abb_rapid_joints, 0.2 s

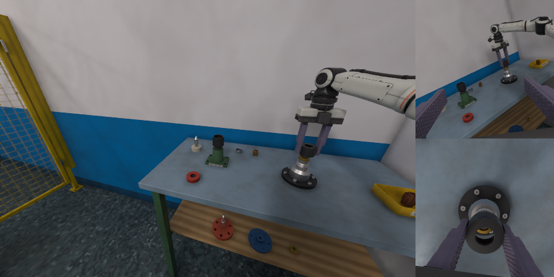R joints -47 124 50 54 110 -101 -155, 482 -552 137, 0 0 -100, -55 -83 0, 54. L joints 31 43 30 136 -63 79 -10, 325 167 309, 37 -93 -7, -92 -36 -14, 128. Torso joints 213. Camera 158 -30 397, 87 -30 -40, -33 -95 0
T_ROB_R: MoveAbsJ [-47.3,123.9,49.7,53.9,109.7,-100.8,-155.1], vmax, fine, tool0;
T_ROB_R: g_MoveTo 53.7;
T_ROB_L: MoveAbsJ [30.7,42.7,30.4,135.7,-63.1,79.2,-10.1], vmax, fine, tool0;
T_ROB_L: g_MoveTo 128.0;
Set_torso [213.0];

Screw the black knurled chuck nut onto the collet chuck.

T_ROB_R: MoveAbsJ [-47.3,124.0,49.7,53.7,109.8,-101.0,-155.2], vmax, fine, tool0;
T_ROB_R: g_MoveTo 43.7;
T_ROB_L: MoveAbsJ [30.7,42.7,30.5,135.7,-63.0,79.2,-10.2], vmax, fine, tool0;
